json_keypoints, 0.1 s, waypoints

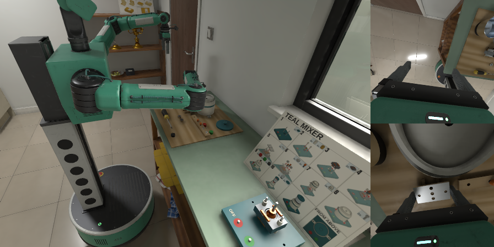R 592 51 43, 0 0 -100, 1 -100 0, 87. L 553 459 312, 0 0 -100, 0 -100 0, 110. Base. Camera 183 -943 647, 30 77 -57, 94 -35 3
{"right": {"points": [591.8, 50.5, 163.3, 591.7, 104.1, 43.4, 592.5, -3.0, 43.3]}, "left": {"points": [553.4, 459.3, 432.4, 553.2, 394.1, 312.5, 553.2, 524.1, 312.2]}, "base": [0.0, 0.0, 0.000]}

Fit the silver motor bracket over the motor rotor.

{"right": {"points": [592.0, 48.9, 175.5, 591.6, 101.9, 56.2, 592.3, -0.7, 54.8]}, "left": {"points": [553.3, 458.5, 432.9, 553.2, 393.4, 313.0, 553.2, 523.4, 312.8]}}
